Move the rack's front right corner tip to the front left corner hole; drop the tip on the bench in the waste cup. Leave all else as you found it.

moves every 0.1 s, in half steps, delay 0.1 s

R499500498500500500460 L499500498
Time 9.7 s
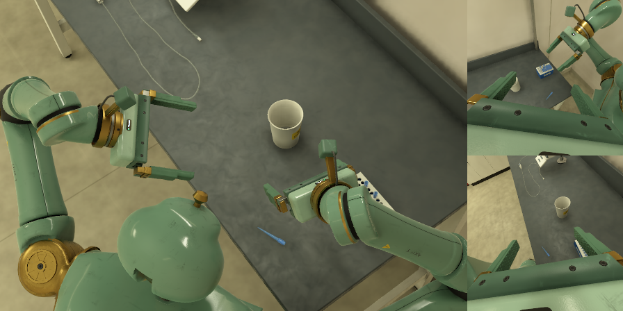C561 R508760380467568566591503542110e579770331 L464733383586551508497520402110e379752418

R508502498500502500460
R522508499498506501460
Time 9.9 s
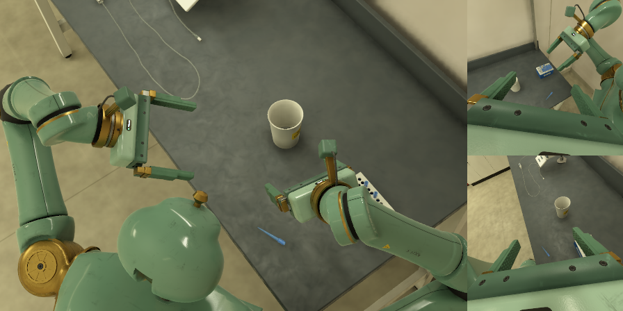C561 R509760380468568566591503542074e579770331 L464733383586551508497520402110e379752418

R546522500496514502460
R569540501495524503460
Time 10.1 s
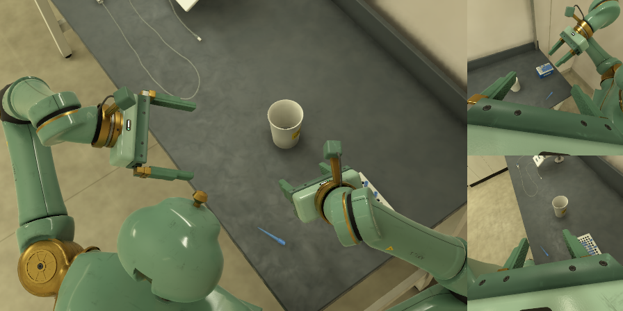C561 R513762380470569566593504538037e581772327 L464733383586551508497520402110e379752418

R580554499489528501479
R576562497482528501500
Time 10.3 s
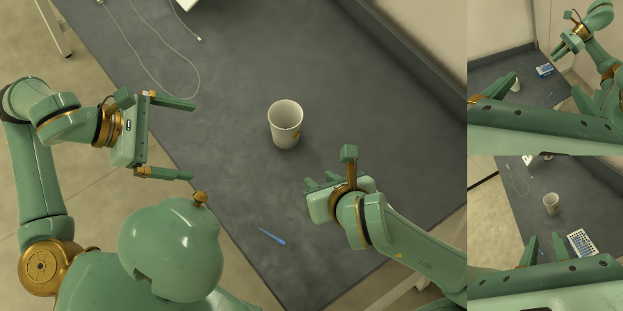C561 R522768380476571567596506528016e583776319 L464733383586551508497520402110e379753418

R566564495476528497500
R556566494472528495500
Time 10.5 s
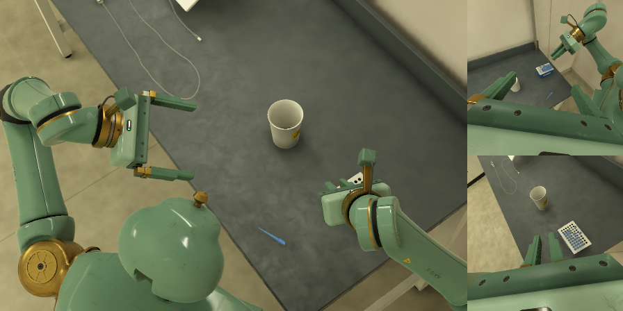C561 R527773379481574564598508520016e584777316 L464733383586551508497520402110e379753418

R547564494472526495500
R540562494472524495500
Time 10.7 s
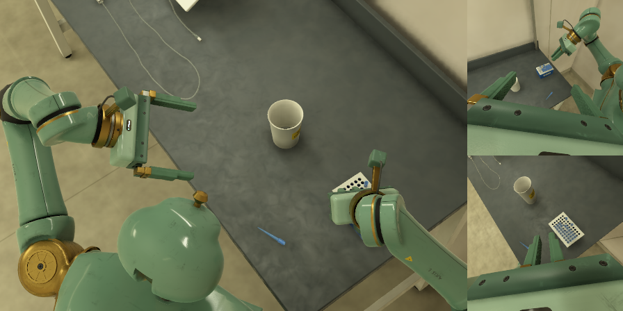C561 R534781379489582556599508508016e585778311 L464733383586551508497520402110e379752418

R537564493469524494500
R536562491469522494500
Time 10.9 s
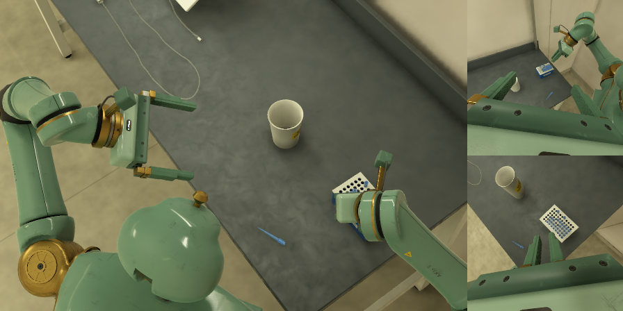C561 R538788378495588547600507499016e585778311 L464733383586551508497520402110e379752418

R535560492471522493500
R535556492474522494500
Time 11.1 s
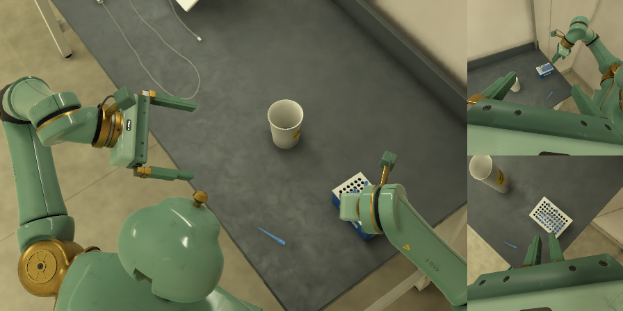C561 R540793377498592540600505493016e585778311 L464733383586551508497520402110e379752418

R528548493477518495500
R519532494483512498500
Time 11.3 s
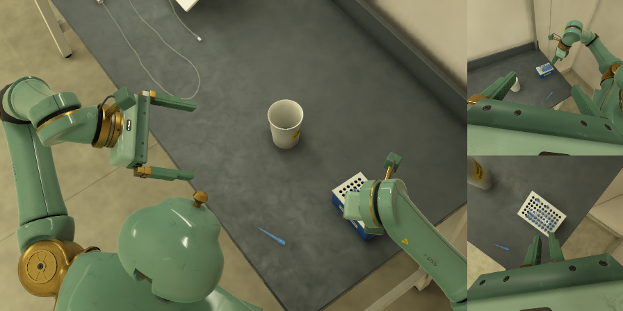C561 R545800377504595529599501483016e585779311 L464733383586551508497520402110e379752418

R510518497490506499500
R504506498 L499498498
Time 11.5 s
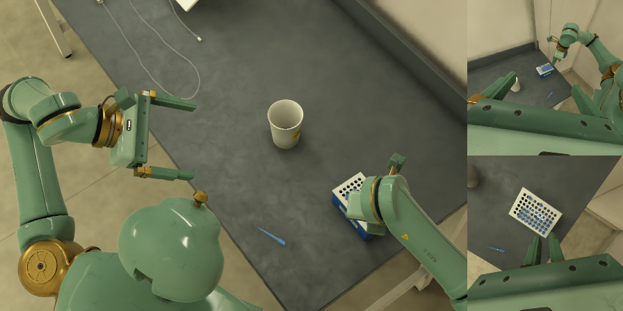C561 R546802376504596526598501481016e585779311 L464733383586551508497520402110e379752418

hold
hold
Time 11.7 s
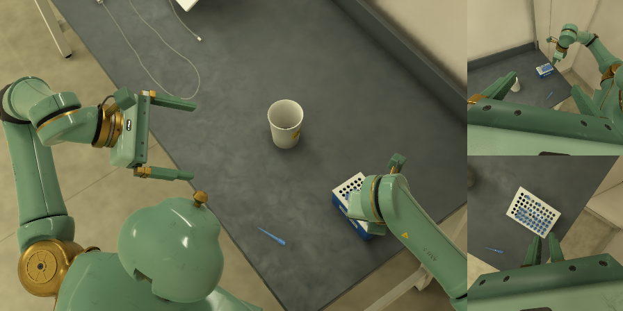C561 R546802376505597525598500481016e585779312 L464733383586551508497520402110e379752418

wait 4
R499498498
hold
hold
R497500499
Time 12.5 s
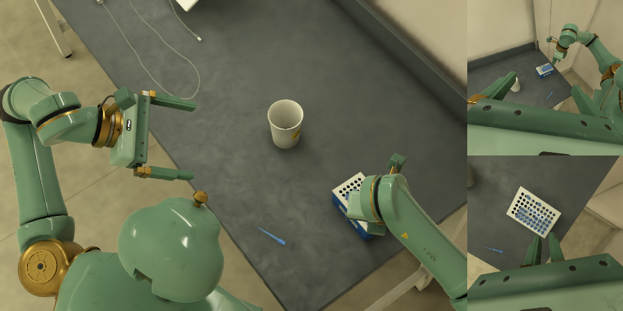C561 R546802376505597525598500481016e585779312 L464733383586551508497520402110e379752418

R494514497500502500500
R489530492
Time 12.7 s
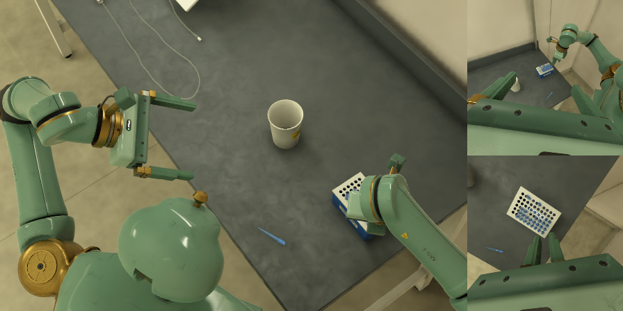C561 R545802376505597525598500480016e585779312 L464733383586551508497520402110e379752418

R490542494
R492544498
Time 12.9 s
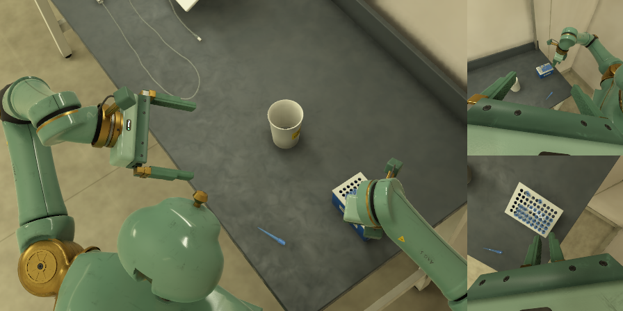C561 R544806375505597525598500480016e585780311 L464733383586551508497520402110e379752418

R496534500
R498522501
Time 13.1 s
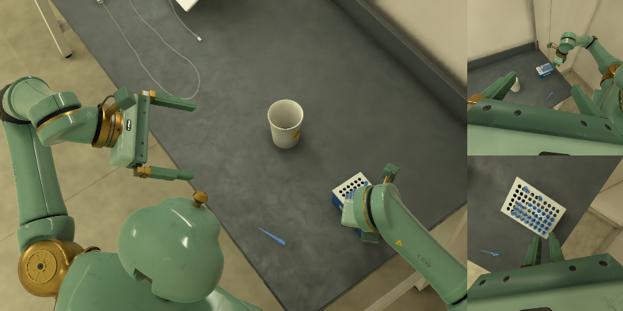C561 R544812375505597525598500480016e585783310 L464733383586551508497520402110e379752418

R499510503
hold
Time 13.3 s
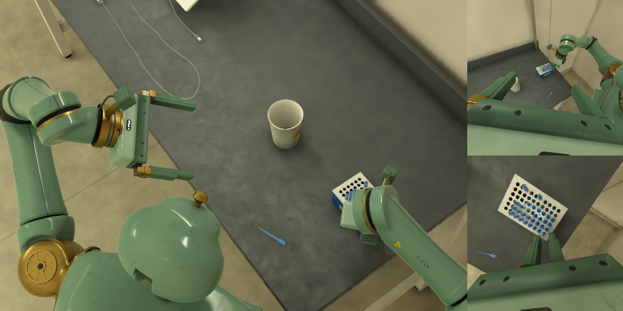C561 R544813376505597525598500480016e585784310 L464733383586551508497520402110e379752418

hold
R499498498500500500497
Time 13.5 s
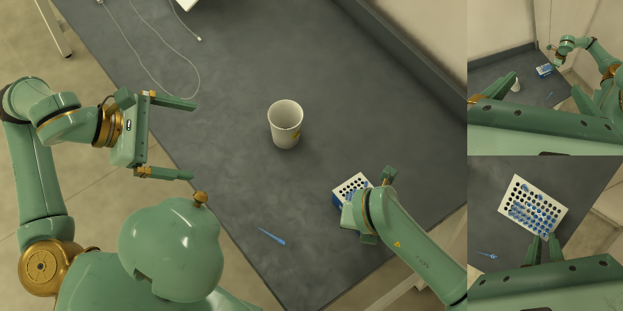C561 R544813376505597525598500480016e585784310 L464733383586551508497520402110e379752418

hold
R500498500500500500497
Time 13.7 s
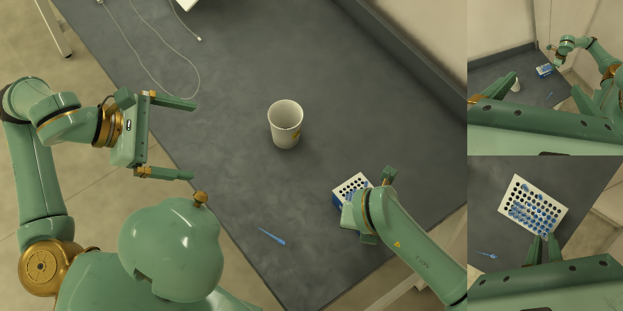C561 R544813376505597525598500480013e585784310 L464733383586551508497520402110e379752418

R500500500
R499500498500500500497
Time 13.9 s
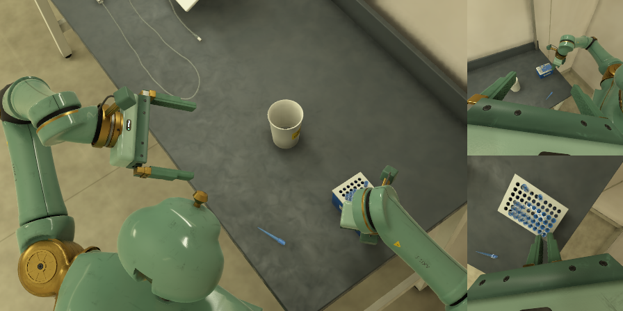C561 R544813376505597525598500480010e585784311 L464733383586551508497520402110e379752418

hold
hold
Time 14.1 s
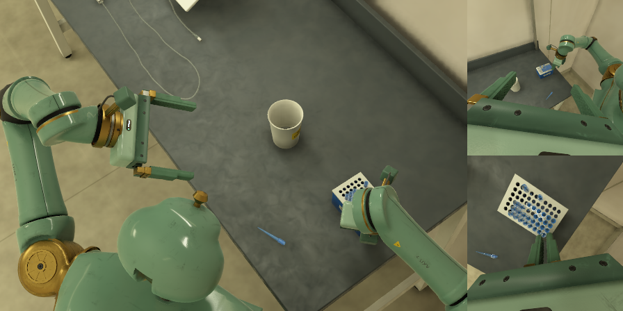C561 R544813376505597525598500480008e585784311 L464733383586551508497520402110e379752418

hold
R500486500500502500500
R500474500500504500500
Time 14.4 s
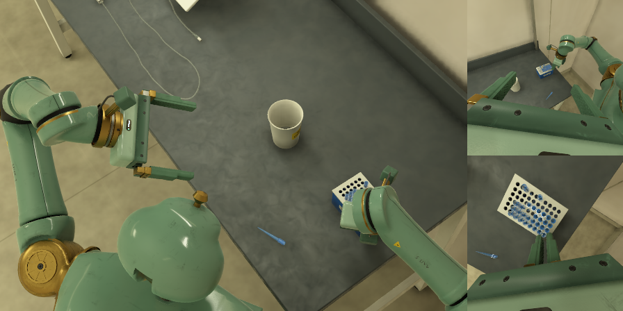C561 R544813376505597525598500480008e585784310 L464733383586551508497520402110e379752418

R500464500502514499500
R498458501500526500500
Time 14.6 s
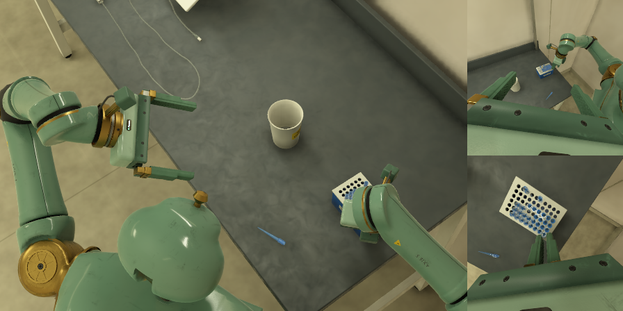C561 R544810376506597525597500478008e585782312 L464733383586551508497520402110e379752418

R497452499500534500500
R497452499500536500500
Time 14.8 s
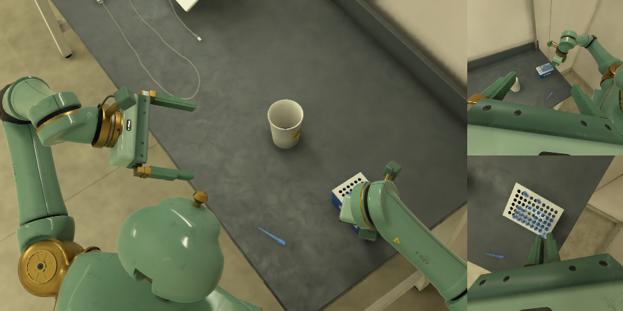C561 R543805376508597524594500467008e585779315 L464733383586551508497520402110e379752418

R497450499500538500500
R496452502500538500500e490448524
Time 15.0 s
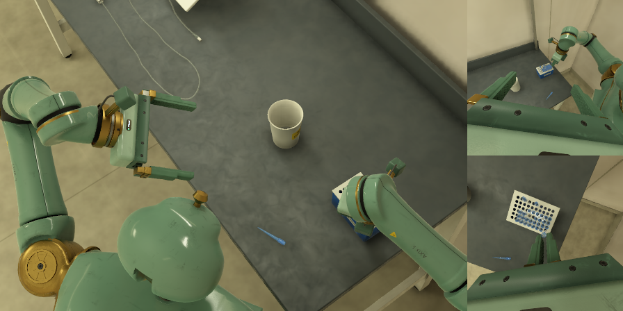C561 R543800376511597523589500455008e584775318 L464733383586551508497520402110e379752418

R492458507499538498500e490446524
R489468513499538498500e488452527
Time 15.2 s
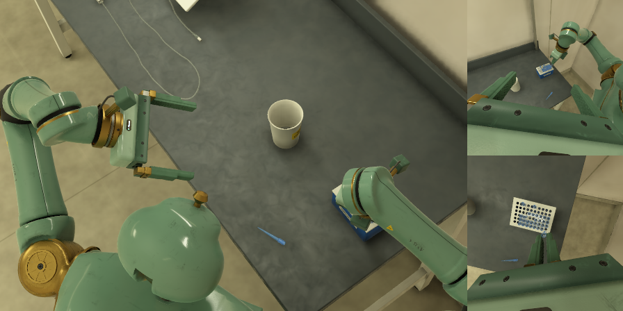C561 R543797376514597522584500446008e583772319 L464733383586551508497520402110e379752418

R483480523500538500500e482460537
R480492529500538500500e477466545
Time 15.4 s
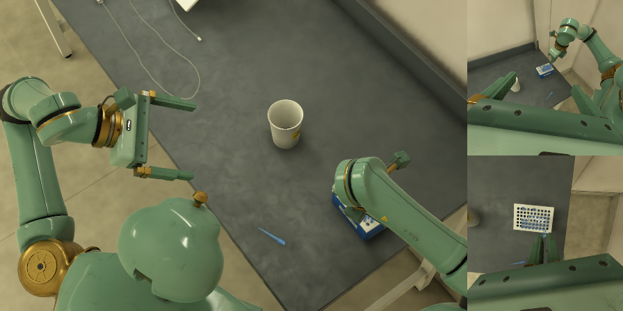C561 R542793378518597519573500432008e581765324 L464733383586551508497520402110e379752418

R477498533500538500500e477472545
R475500537500538500500e473472547
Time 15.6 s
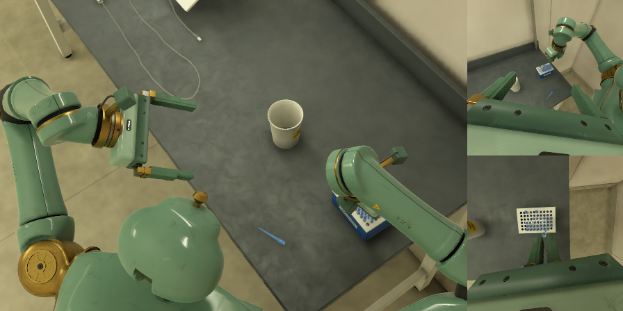C561 R540792381520597517566500425008e580764326 L464733383586551508497520402110e379752418

R475498537500538500500e472478548
R475500537502536499500e470476544
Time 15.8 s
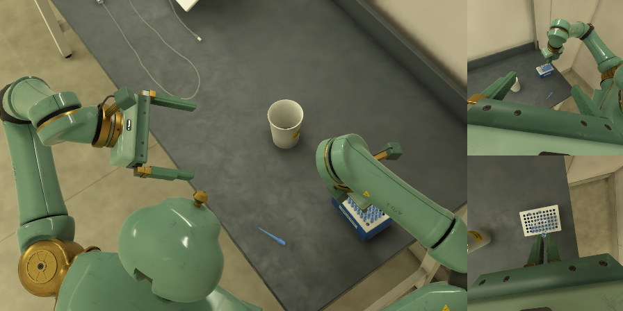C561 R537792386522597513552499415008e575759334 L464733383586551508497520402110e379752418

R475500537503536501500e469480542
R474502535501536502500e468482541
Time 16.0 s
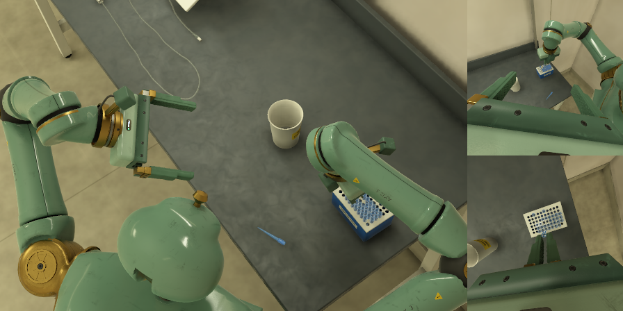C561 R534792390524597510540499408008e572757338 L464733383586551508497520402110e379752418

R478504530500538500500e469480535
R482510526502538499500e472486532
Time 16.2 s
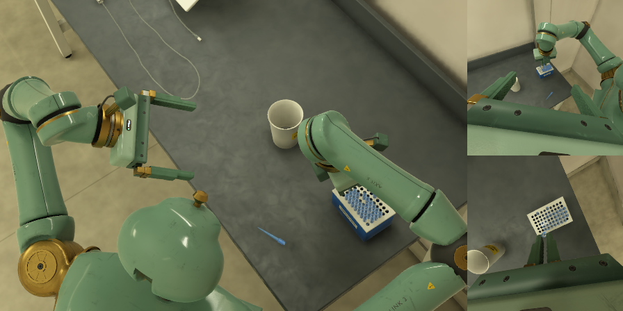C561 R532793393525597506528499404008e569755342 L464733383586551508497520402110e379752418

R489518517502536499500e482496521
R496520509501532502500e489498513
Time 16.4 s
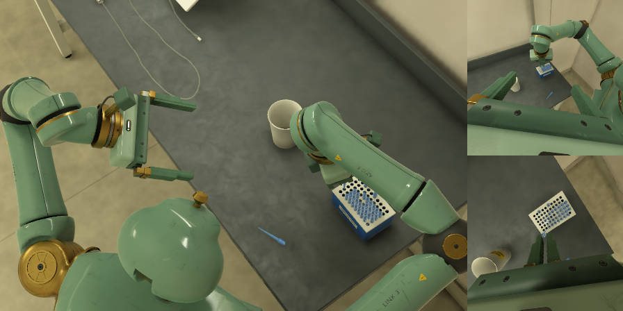C561 R530794395526597504517499401008e567754344 L464733383586551508497520402110e379753418

R498520501501526502500e495502507
R498514501500516500500e496500505
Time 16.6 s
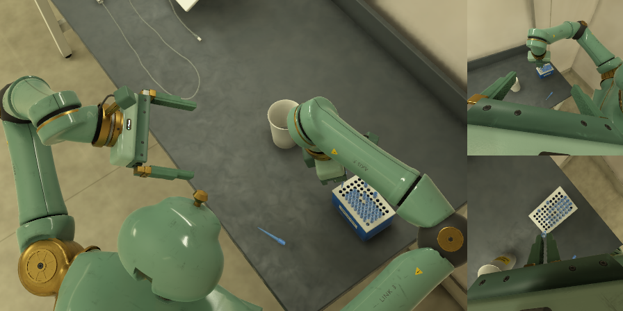C561 R530796397526597501505500400008e566754345 L464733383586551508497520402110e379752418

R500506500500508500500
hold
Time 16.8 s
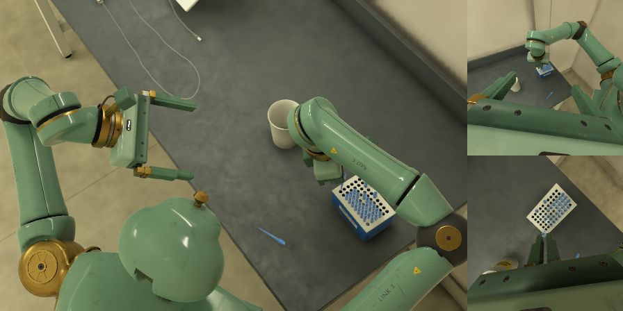C561 R530798397526597499497499400008e565754346 L464733383586551508497520402110e379752418

hold
hold
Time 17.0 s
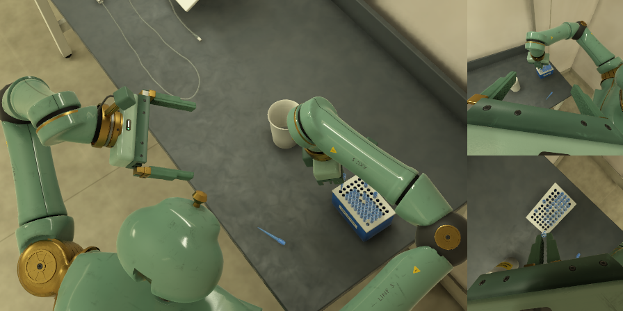C561 R530798397526597499497499400008e566754346 L464733383586551508497520402110e379752418

hold
hold
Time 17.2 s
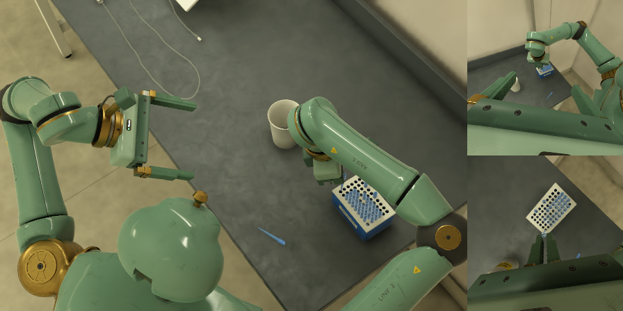C561 R530798397526597499497499400008e566754346 L464733383586551508497520402110e379752418

R497506499
R498516501
R498530501
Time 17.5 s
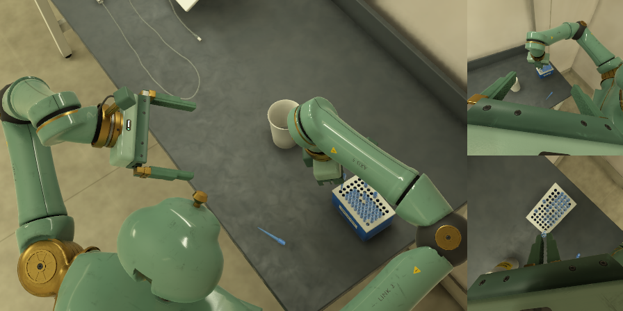C561 R530799397526597499497499400008e566755346 L464733383586551508497520402110e379752418

R500540500
R499550498
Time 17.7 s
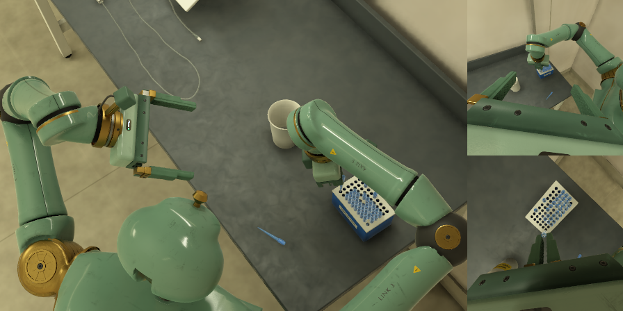C561 R530801397526597499497499400008e566757347 L464733383586551508497520402110e379752418

R499552498
R499542498
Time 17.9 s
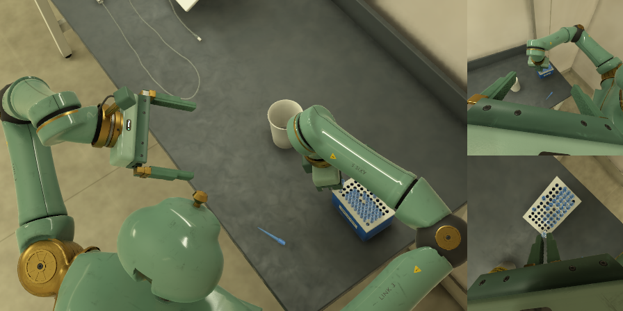C561 R530806397526597499497499400008e567760347 L464733383586551508497520402110e379752418

R500528500
R499512498
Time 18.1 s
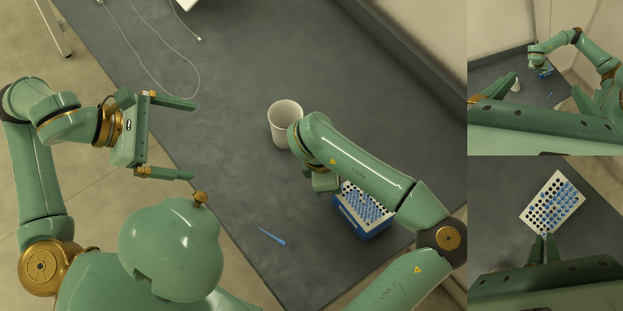C561 R530811397526597499497499400008e567763347 L464733383586551508497520402110e379752418

R499504498
hold
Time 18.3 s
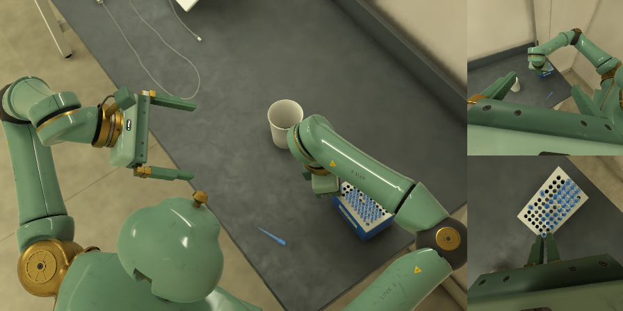C561 R530813397526597499497499400008e567764348 L464733383586551508497520402110e379752418

hold
R500500500500500500508
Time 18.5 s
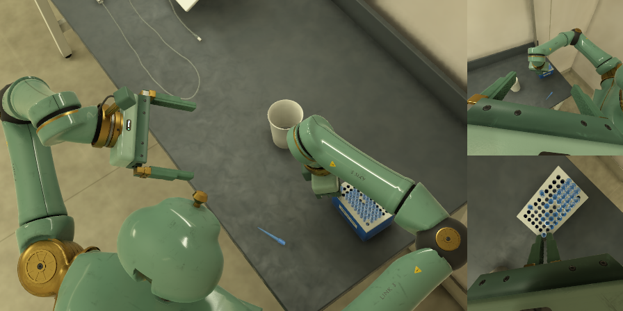C561 R530813397526597499497500400008e567764348 L464733383586551508497520402110e379752418

hold
hold
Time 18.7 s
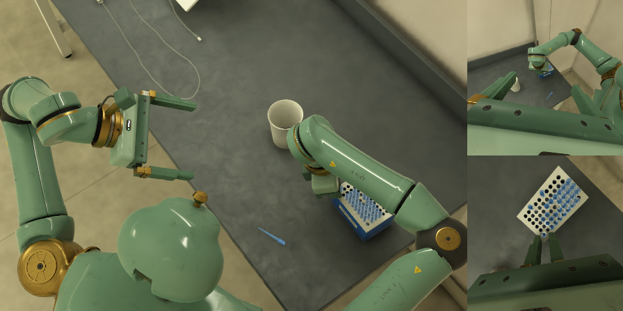C561 R530813397526597499497499400016e567764348 L464733383586551508497520402110e379752418

R499498498
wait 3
R497484499 L506516499500504500460
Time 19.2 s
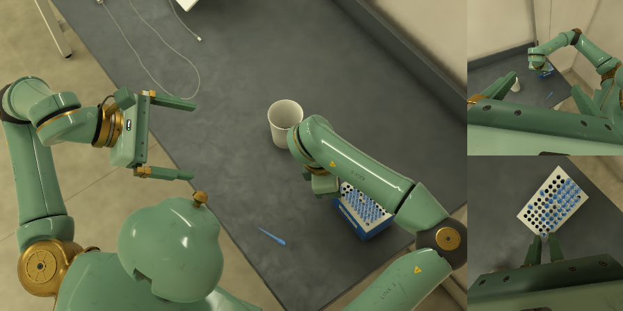C561 R530813397526597499497499400016e567764348 L464733383586551508497520402110e379752418

R492466498502498499540 L512536498499508503460
R489452497504490498540 L523566496496512505460
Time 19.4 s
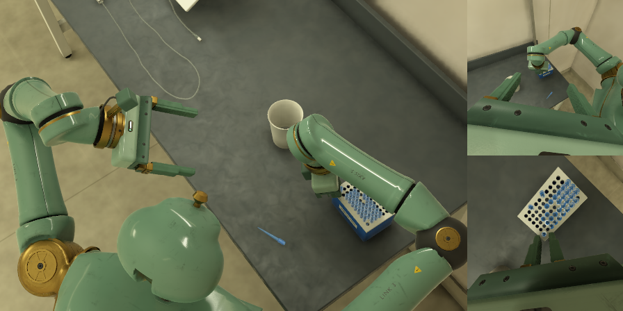C561 R529811397526597499497500400016e567764348 L465735383586551507496520402077e379753418

R490446494505480497539 L532590496495516507460
R493456492506472494500 L537604496495520507476
